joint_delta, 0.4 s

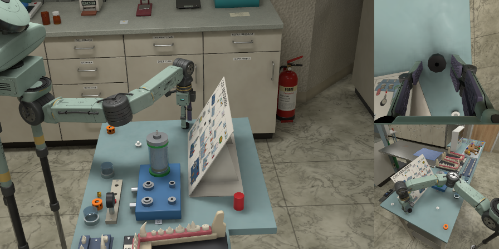R joints 14 98 -85 82 -83 96 -114, 743 270 40, 0 0 -100, -5 100 0, 54. Torso joints 612. Base. Camera 1231 -1505 1090, -23 83 -50, 97 24 -3

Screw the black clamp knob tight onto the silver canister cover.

R503489490508491488503500 B500500500
